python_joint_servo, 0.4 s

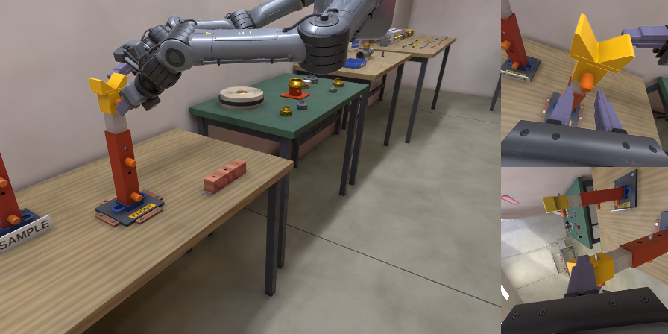R joints 61 -3 -57 51 -26 -12 -43, 720 195 396, 56 73 -38, -23 -30 -93, 0. L joints 51 58 -53 81 -42 10 -110, 657 317 346, 58 -58 -57, -60 -78 18, 36. Torso joints 518. Base. Camera 391 1250 629, -5 -89 -45, -100 6 1
right.servo_j([1.066, -0.055, -0.989, 0.886, -0.457, -0.209, -0.742])
right.gripper.move(0.000)
left.servo_j([0.887, 1.018, -0.920, 1.416, -0.740, 0.181, -1.927])
left.gripper.move(0.036)
torso.move(0.518)
base.move(0.000, 0.000, 0.000)

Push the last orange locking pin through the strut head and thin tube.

right.servo_j([0.924, 0.185, -0.949, 1.362, -0.518, -0.383, -0.643])
right.gripper.move(0.040)
left.servo_j([0.777, 1.168, -0.880, 1.536, -0.680, 0.247, -1.898])
left.gripper.move(0.075)
